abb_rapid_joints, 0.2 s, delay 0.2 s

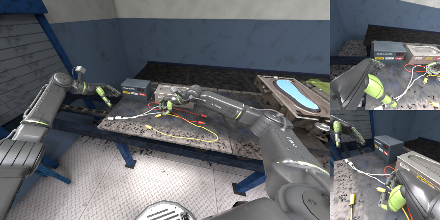R joints 66 49 -66 96 -101 48 -138, 556 -127 40, -10 54 -83, 98 18 0, 10, tips 17 29 106, 17 65 108, 6 43 74, -10 40 66, -22 39 60. L joints 73 21 -40 46 86 -74 10, 659 115 111, -27 -62 -74, -95 31 9, 96, tips 15 12 123, 21 -106 124, 4 -106 125, -13 -107 122, -28 -104 102. Torso joints 257. Base. Camera 104 -23 473, 72 -20 -67, -27 -96 0
T_ROB_R: MoveAbsJ [65.6,48.9,-66.3,95.6,-101.0,48.0,-138.0], vmax, fine, tool0;
T_ROB_R: g_MoveTo 10.1;
T_ROB_R: Set_thumb [17.3,29.1,106.3];
T_ROB_R: Set_index [17.4,65.2,107.9];
T_ROB_R: Set_middle [6.1,43.2,74.4];
T_ROB_R: Set_ring [-10.0,40.0,66.1];
T_ROB_R: Set_little [-21.7,39.2,59.9];
T_ROB_L: MoveAbsJ [73.2,21.1,-40.4,46.3,85.5,-74.2,9.8], vmax, fine, tool0;
T_ROB_L: g_MoveTo 96.0;
T_ROB_L: Set_thumb [15.1,12.0,123.1];
T_ROB_L: Set_index [21.1,-105.7,124.2];
T_ROB_L: Set_middle [4.0,-106.2,125.3];
T_ROB_L: Set_ring [-12.5,-106.9,121.5];
T_ROB_L: Set_little [-28.1,-104.4,102.2];
Set_torso [257.1];
Set_base [0.0,0.0,0.0];

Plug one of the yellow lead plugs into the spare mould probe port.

T_ROB_R: MoveAbsJ [64.3,47.6,-66.9,93.9,-101.9,46.5,-138.7], vmax, fine, tool0;
T_ROB_R: g_MoveTo 10.2;
T_ROB_R: Set_thumb [17.3,28.9,106.4];
T_ROB_R: Set_index [17.7,65.3,108.2];
T_ROB_R: Set_middle [6.0,43.1,74.4];
T_ROB_R: Set_ring [-10.1,39.8,66.6];
T_ROB_R: Set_little [-21.5,39.3,60.0];
T_ROB_L: MoveAbsJ [73.2,21.0,-40.4,46.2,85.5,-74.2,9.8], vmax, fine, tool0;
Set_base [-0.2,0.0,0.0];
